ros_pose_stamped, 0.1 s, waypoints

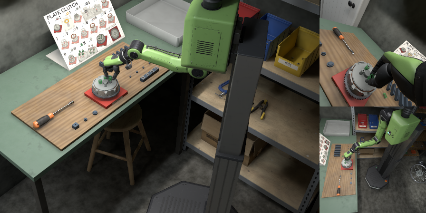R 495 -196 978, 11 -4 -99, 99 -6 11, 4, tips 14 32 125, 16 59 126, 7 44 68, -10 42 60. Base. Camera -66 1321 2317, 15 -71 -69, -97 -24 4
pose: {position: {x: 0.4953, y: -0.1961, z: 0.9778}, orientation: {x: 0.727, y: 0.684, z: 0.028, w: 0.052}}
gripper: {position: 0.0043}
thumb: {thumb_x: 0.0144, thumb_y: 0.0321, thumb_z: 0.1249}
index: {index_x: 0.0157, index_y: 0.0591, index_z: 0.1263}
middle: {middle_x: 0.0067, middle_y: 0.0437, middle_z: 0.0677}
ring: {ring_x: -0.0097, ring_y: 0.0416, ring_z: 0.0596}
base: {forward: 0.0000, left: 0.0000, turn_left: 0.000}

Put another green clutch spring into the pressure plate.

pose: {position: {x: 0.4953, y: -0.1961, z: 0.9718}, orientation: {x: 0.736, y: 0.677, z: 0.001, w: 0.014}}
gripper: {position: 0.0001}
thumb: {thumb_x: 0.0144, thumb_y: 0.0383, thumb_z: 0.1234}
index: {index_x: 0.0166, index_y: 0.0527, index_z: 0.1246}
middle: {middle_x: 0.0067, middle_y: 0.0436, middle_z: 0.0675}
ring: {ring_x: -0.0097, ring_y: 0.0416, ring_z: 0.0595}
